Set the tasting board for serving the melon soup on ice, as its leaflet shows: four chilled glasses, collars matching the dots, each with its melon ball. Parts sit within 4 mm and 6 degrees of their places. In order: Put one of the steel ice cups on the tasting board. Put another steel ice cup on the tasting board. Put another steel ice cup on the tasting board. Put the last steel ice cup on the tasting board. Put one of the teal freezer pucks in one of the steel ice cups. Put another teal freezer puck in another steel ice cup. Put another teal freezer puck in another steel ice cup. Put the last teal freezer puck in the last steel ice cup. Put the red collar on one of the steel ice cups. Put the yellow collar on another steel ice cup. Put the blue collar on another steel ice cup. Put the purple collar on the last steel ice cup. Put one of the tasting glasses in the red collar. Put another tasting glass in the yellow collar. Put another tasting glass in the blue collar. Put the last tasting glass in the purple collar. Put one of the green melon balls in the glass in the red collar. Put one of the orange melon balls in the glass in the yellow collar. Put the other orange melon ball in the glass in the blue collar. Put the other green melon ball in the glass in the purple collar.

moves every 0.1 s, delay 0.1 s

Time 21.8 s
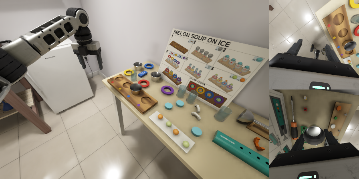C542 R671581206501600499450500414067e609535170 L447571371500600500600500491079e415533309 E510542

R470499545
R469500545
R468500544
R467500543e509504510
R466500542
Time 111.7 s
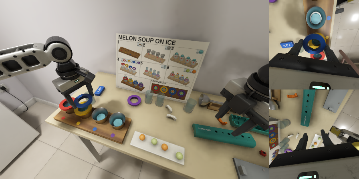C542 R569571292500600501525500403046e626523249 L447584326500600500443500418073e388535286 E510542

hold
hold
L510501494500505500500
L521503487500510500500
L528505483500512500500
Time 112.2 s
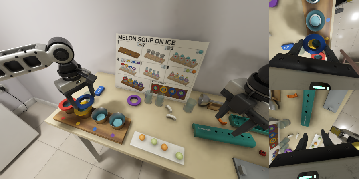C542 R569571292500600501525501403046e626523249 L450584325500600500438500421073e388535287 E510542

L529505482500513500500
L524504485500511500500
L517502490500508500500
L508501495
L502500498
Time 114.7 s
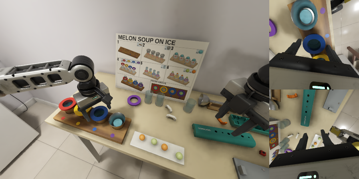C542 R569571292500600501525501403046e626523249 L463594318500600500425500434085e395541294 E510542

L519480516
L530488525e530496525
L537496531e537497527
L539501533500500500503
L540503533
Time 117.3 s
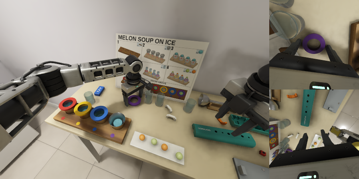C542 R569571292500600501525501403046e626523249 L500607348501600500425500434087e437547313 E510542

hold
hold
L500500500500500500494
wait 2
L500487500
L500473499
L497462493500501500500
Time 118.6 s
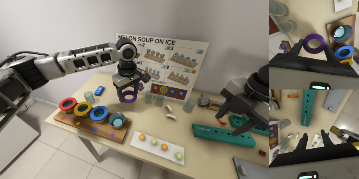C542 R569571292500600501525500403046e626523249 L492586331500600501422501438072e423539311 E510542

L480499455499503500500
L483499461499503500500
L487500471
L491500480499501501500
L495500490499501501500
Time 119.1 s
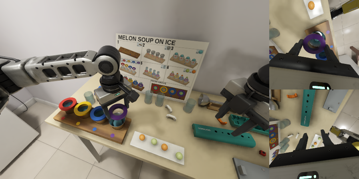C542 R569571292500600501525501403046e626523249 L484586312500600500419500441072e412540306 E510542

L499500497
hold
hold
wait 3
L499511500
L499521500
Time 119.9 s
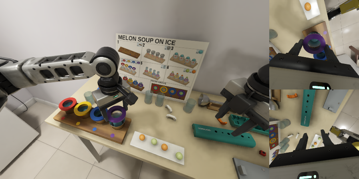C542 R569571292500600501525501403046e626523249 L483586312500600500419500441072e412540306 E510542

L499519500
L499512500
L500507500
L500505500500500500513
hold
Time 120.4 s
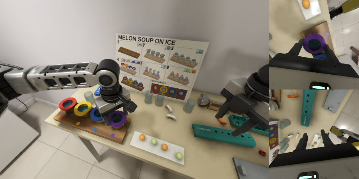C542 R569571292500600501525501403046e626523249 L483594311500600500419500441078e411543305 E510542

hold
hold
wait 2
L498489502
L494479505
L483480514
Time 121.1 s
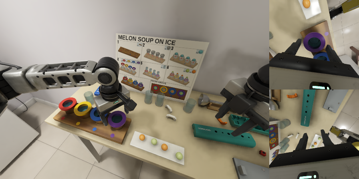C542 R569571292500600501525501403046e626523249 L482590313500600500419500441085e410542305 E510542

L472485523
L465492529
L463497531500500500472
L462500532e479494484
L461500532e483494486
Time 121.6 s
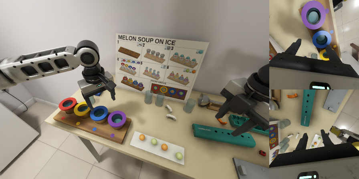C542 R569571292500600501525501403046e626523249 L466586326500600499419500441085e401539299 E510542

L462500532e486495488
L463500531
L467500527
L473500522
L480500517
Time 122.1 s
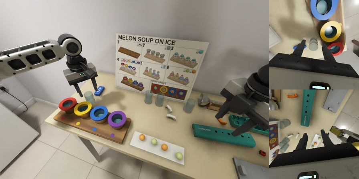C542 R569571292500600501525501403046e626523249 L446586342500600499419500441057e394536293 E510542

L486500512
L493500506
hold
hold
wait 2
L503509500
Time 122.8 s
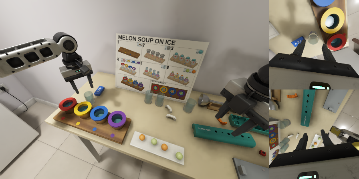C542 R569571292500600501525501403046e626523249 L441586346500600500419500441057e393536292 E510542

L505519499
L504523499
L502521500
L501517500
L500512500
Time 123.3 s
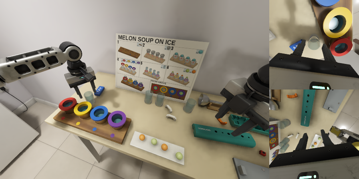C542 R569571292500600501525501403046e626523249 L442595346500600500419500441057e394540293 E510542

L500506500
hold
hold
L500500500500500500480
hold
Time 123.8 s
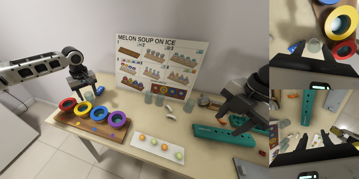C542 R569571292500600501525501403046e626523249 L442598346500600500419500441055e394540293 E510542

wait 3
L500500500500500500496
hold
hold
L500488500
L499475500
L496464497500499500500
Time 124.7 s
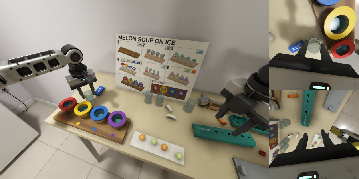C542 R569571292500600501525500403046e626523249 L442594346500600500419500441041e394540293 E510542

L491459492500498500500
L481464484500495500500e484483484
L472475476500492500500
L470485474500491500500
L473491477499492500500
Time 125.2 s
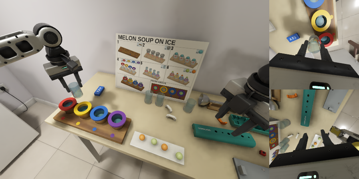C542 R569571292500600501525500403046e626523249 L431576337500600501426501433041e385532282 E510542

L480495482499494500500
L486497488500496500500
L493499494
L498500498
L500500500
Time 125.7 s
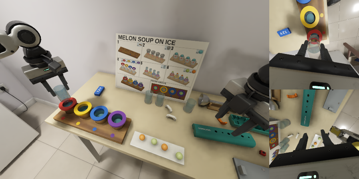C542 R569571292500600501525501403046e626523249 L425575331500600500430500428041e380531275 E510542

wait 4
L499509500
L497517500
L497518500499500500500
L500516500
L501519500
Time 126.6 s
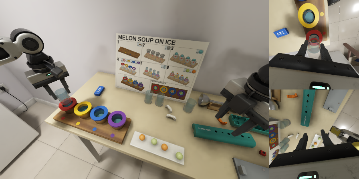C542 R569571292500600501525501403046e626523249 L424580331500600500430500428041e380532274 E510542

L500522500
L500517500
L500510500
L500504500
hold
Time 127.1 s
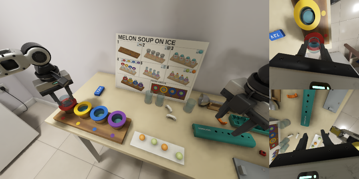C542 R569571292500600501525501403046e626523249 L424590331500600499430500428041e380534274 E510542

hold
L500500500500500500513
hold
hold
hold
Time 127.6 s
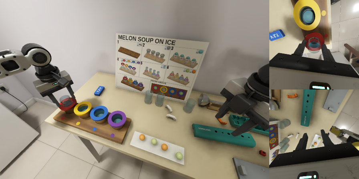C542 R569571292500600501525501403046e626523249 L424590331500600499430500428054e380534274 E510542

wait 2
L500488500
L503477500
L515474502
L530477505
L541487508
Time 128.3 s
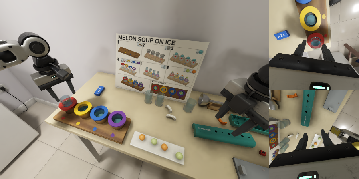C542 R569571292500600501525501403046e626523249 L429581331500600500430500428054e381533276 E510542

L547498509e523501534
L549503510
L550504509500500500503
L550504509
L550504509
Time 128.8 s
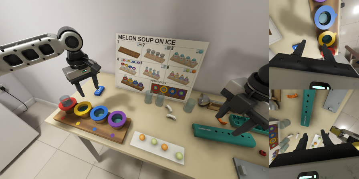C542 R569570292500600501525501403046e626523249 L457580337500600499430499428057e398535297 E510542

L550504509
L550504509
L550504509e541499522
L550503509
L550503510
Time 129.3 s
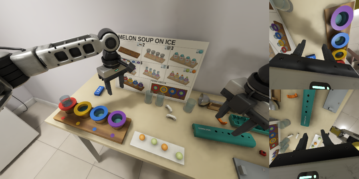C542 R569570292500600501525501403046e626523249 L485582342500600499430499428057e421536311 E510542

L550504510
L550504509
L549503509501500499500
L543502508
L536502507
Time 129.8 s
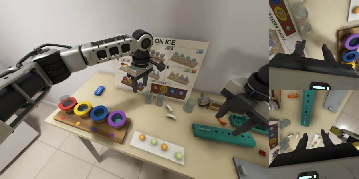C542 R569570292500600501525501403046e626523249 L512584347500600499430500428057e447536316 E510542

L527502505
L518502504
L509501502
hold
hold
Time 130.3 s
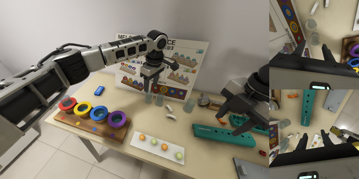C542 R569570292500600501525501403046e626523249 L520585349500600500430500428057e457536315 E510542

hold
hold
L498510499
L497521499
L497525499e498509500
L499523499
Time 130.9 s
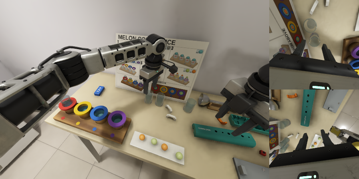C542 R569570292500600501525501403046e626523249 L519590349501600500430500428057e455539315 E510542

L500517499
L500512500
L500506501
hold
hold
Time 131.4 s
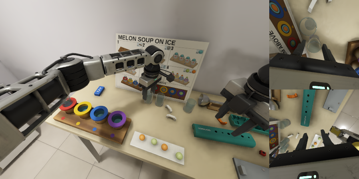C542 R569571292500600501525501403046e626523249 L519598349500600500430500428057e455542314 E510542

L500500499500500500481
hold
L500500500
hold
L500500500500500500495
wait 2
L500488500
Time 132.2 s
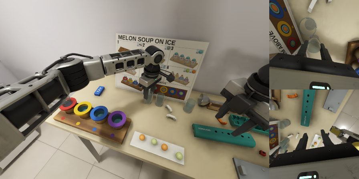C542 R569571292500600501525501403046e626523249 L519598348501600500430500428041e455542315 E510542

L500474500
L500461500
L496455499
L483460495
L467472490e464488502
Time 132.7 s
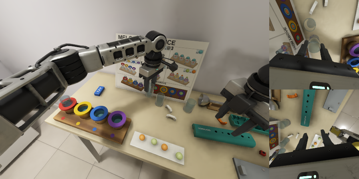C542 R569571292500600501525501403046e626523249 L519582348501600500430500428041e454535315 E510542

L456486487e454494500
L451496485
L449500484
L449501483
L449502483
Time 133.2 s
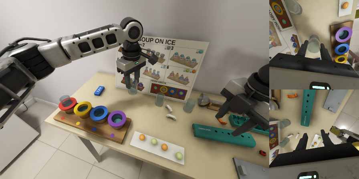C542 R569570292500600501525500403046e626523249 L496574341501600501430501428041e430533314 E510542

L449501484
L449501484
L449501484
L449501484e457495469
L450501484
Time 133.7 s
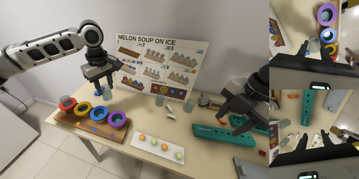C542 R569570292500600501525501403046e626523249 L468574332501600500430501428041e404534302 E510542

L456500486
L462500488
L472500491
L481500494
L491500497
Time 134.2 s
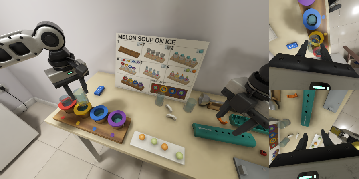C542 R569570292500600501525501403046e626523249 L446574325501600500430501428041e387532285 E510542

hold
hold
hold
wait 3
L500508501
L500516502
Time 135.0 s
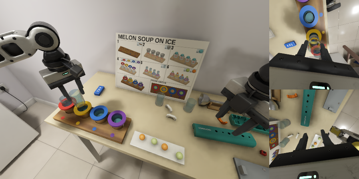C542 R569570292500600501525501403046e626523249 L443574324501600500430500428041e385532283 E510542

L500518501
L500517500
L500519500
L500521500
L500517500
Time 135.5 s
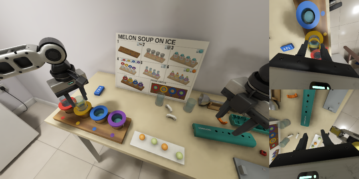C542 R569570292500600501525501403046e626523249 L443585325500600500430500428041e385535282 E510542

L500510500
L500504500
hold
hold
L500500500500500500513
hold
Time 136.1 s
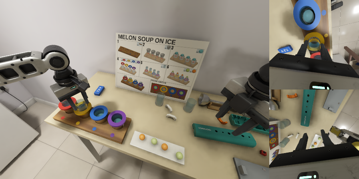C542 R569570292500600501525501403046e626523249 L443589325501600500430500428041e385536282 E510542

hold
hold
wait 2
L500488500
L503476501
L517473504
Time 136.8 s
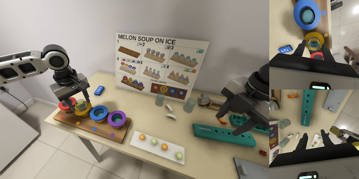C542 R569570292500600501525501403046e626523249 L444585325501600500430500428054e385535283 E510542

L532478507
L544489510e530497535
L550500510
L552504511
L552505511500500500503
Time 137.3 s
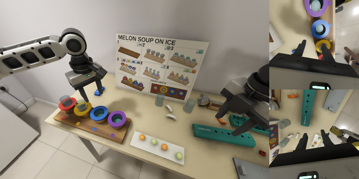C542 R569571292500600501525501403046e626523249 L462579329500600500430500428054e398535297 E510542

L552504511
L552504512
L552504512
L552504511
L552504511
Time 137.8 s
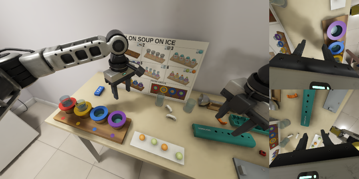C542 R569571292500600501525500403046e626523249 L493582336500600499430499428057e429537313 E510542

L551504512e551495509
L551505512
L550504511
L546504510
L539503509
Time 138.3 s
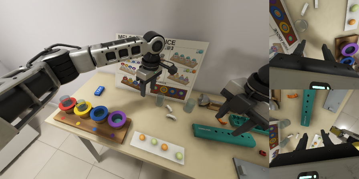C542 R569571292500600501525500403046e626523249 L521584342500600499430499428057e457536315 E510542

L528502508
L519502506
L509501503
L503500501
hold
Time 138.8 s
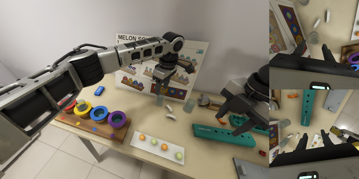C542 R569571292500600501525501403046e626523249 L533585344500600499430500428057e468535313 E510542

hold
hold
L500511500
L501521499
L502525499
L501522500
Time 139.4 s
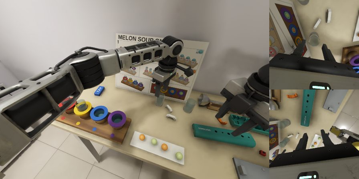C542 R569571292500600501525501403046e626523249 L533591344500600500430500428057e469539312 E510542

L500518499
L500512500
L500506500
hold
hold
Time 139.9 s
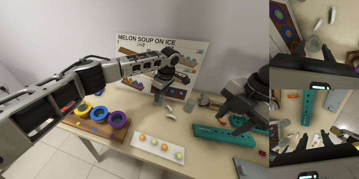C542 R569571292500600501525501403046e626523249 L533598344500600500430500428057e469542312 E510542

L500500500500500500480
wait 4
L500500500500500500495
hold
hold
L500487500
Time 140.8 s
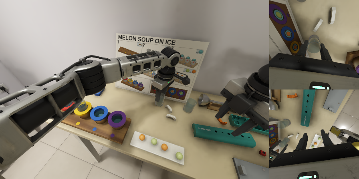C542 R569571292500600501525501403046e626523249 L533598344500600500430500428041e469542312 E510542

L499473500
L493462498e490480505
L485459494e480478507
L471466489
L458478485
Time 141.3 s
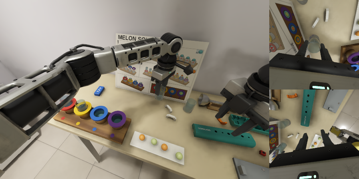C542 R569571292500600501525501403046e626523249 L529581342501600500430501428041e459533315 E510542

L451489482
L449496481
L449498480
L449498481
L449499481e450500488
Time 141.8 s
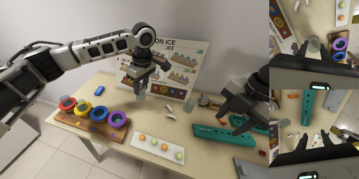C542 R569570292500600501525501403046e626523249 L505576333501600500430501428041e436535315 E510542

L449499481
L449499481
L451499481
L456499483
L462499485
